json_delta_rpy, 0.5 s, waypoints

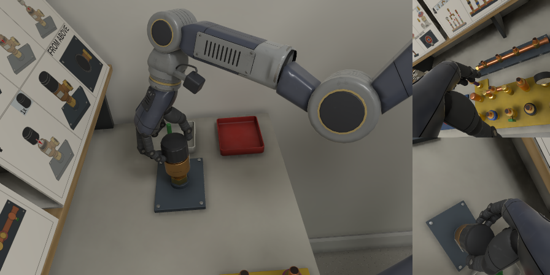R 487 -524 124, -34 -5 -94, 93 11 -34, 53, tips 15 12 125, 24 80 125, 6 81 125, -10 43 56, -22 42 51. L 425 -52 263, 0 0 -100, -100 0 0, 96, tips 15 12 123, 21 -106 124, 4 -106 125, -13 -107 122, -28 -104 102. Base. Camera 582 4 591, -23 -73 -65, -94 35 -6

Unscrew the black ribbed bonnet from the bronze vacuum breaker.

{"right": {"position": {"x": -0.7, "y": 1.9, "z": 0.8}, "rotation": {"roll": 0.3, "pitch": 0.1, "yaw": 62.1}, "grip": 0.40, "thumb": {"thumb_x": 0.7, "thumb_y": 26.6, "thumb_z": -5.0}, "index": {"index_x": -1.4, "index_y": -12.7, "index_z": -1.9}, "middle": {"middle_x": 0.1, "middle_y": -12.8, "middle_z": -2.9}, "ring": {"ring_x": -0.6, "ring_y": -0.7, "ring_z": 0.4}, "little": {"little_x": 0.7, "little_y": -0.8, "little_z": 0.7}}, "left": {"position": {"x": 0.1, "y": 0.3, "z": -0.1}}, "base": {"forward": 0.1, "left": 0.0, "turn_left": 0.0}}
